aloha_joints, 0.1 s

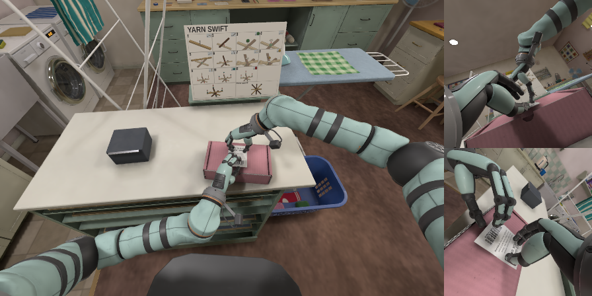R joints 67 40 -63 89 106 -63 -11, 490 -28 72, 1 1 -100, 15 99 1, 29, tips 13 19 104, 18 60 105, 3 60 105. L joints 23 25 -64 113 -51 -63 123, 421 -24 85, 74 -47 -47, -56 -7 -82, 17, tips 13 -24 104, 17 -53 105, 4 -53 105. Torso joints 289. Base. Camera 110 4 551, 62 4 -78, 6 -100 0
[0.394, 0.438, -1.124, 1.968, -0.884, -1.100, 2.155, 0.21, 0.013, -0.024, 0.104, 0.017, -0.053, 0.105, 0.004, -0.053, 0.105, 1.163, 0.700, -1.106, 1.547, 1.853, -1.108, -0.191, 0.36, 0.013, 0.019, 0.104, 0.018, 0.060, 0.105, 0.003, 0.060, 0.105, 0.289, 0.000, 0.000, 0.000]

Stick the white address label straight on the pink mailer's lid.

[0.363, 0.453, -1.131, 2.019, -0.888, -1.113, 2.132, 0.20, 0.013, -0.025, 0.104, 0.017, -0.054, 0.105, 0.004, -0.053, 0.105, 1.154, 0.693, -1.110, 1.533, 1.851, -1.105, -0.203, 0.38, 0.013, 0.018, 0.105, 0.018, 0.060, 0.104, 0.003, 0.065, 0.107, 0.288, 0.000, 0.000, 0.000]
